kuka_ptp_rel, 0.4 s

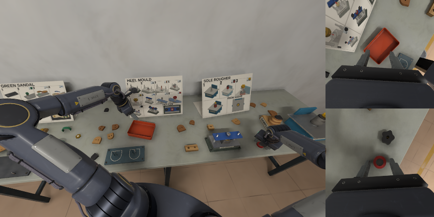R joints 41 50 29 77 110 -44 55, 591 -464 22, 29 -23 -93, -60 -80 0, 58. L joints 72 26 67 101 148 -56 -43, 456 334 178, 24 -25 -94, -72 -70 0, 58. Torso joints 515. Base. Camera 51 24 711, 67 21 -71, 30 -95 0

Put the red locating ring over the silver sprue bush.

R: PTP_REL {A1 -0.10, A2 0.51, A3 -0.51, A4 -0.10, A5 -0.83, A6 0.93, A7 0.69}
